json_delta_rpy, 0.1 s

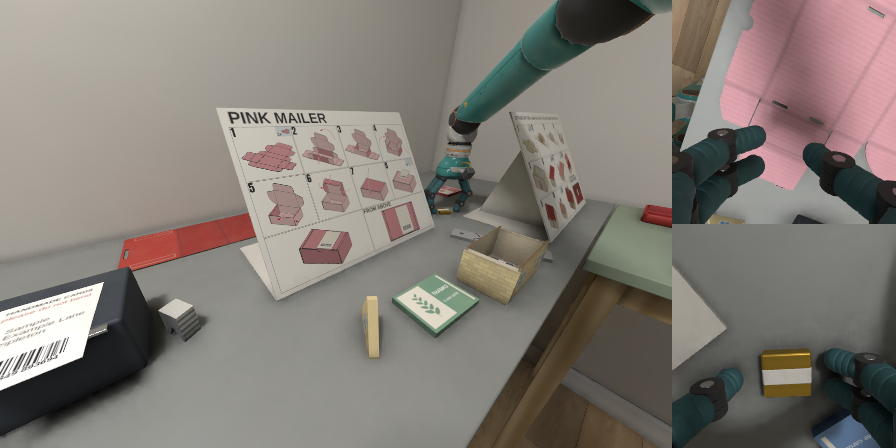R 372 -726 816, 2 0 -100, 67 75 1, 56, tips 0 -37 145, 12 35 146, -12 36 147. L 363 288 972, 0 0 -100, 97 23 0, 25, tips 0 22 145, 12 -20 146, -12 -21 147. Base. Head -46 25. Camera 171 -65 1050, 63 -65 -42, -72 -70 0

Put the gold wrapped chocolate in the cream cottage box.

{"right": {"position": {"x": 0.0, "y": 0.0, "z": 2.0}, "grip": 0.29, "thumb": {"thumb_x": 0.0, "thumb_y": 8.0, "thumb_z": 0.0}, "index": {"index_x": 0.0, "index_y": -8.0, "index_z": 0.0}, "middle": {"middle_x": 0.0, "middle_y": -8.0, "middle_z": 0.0}}}
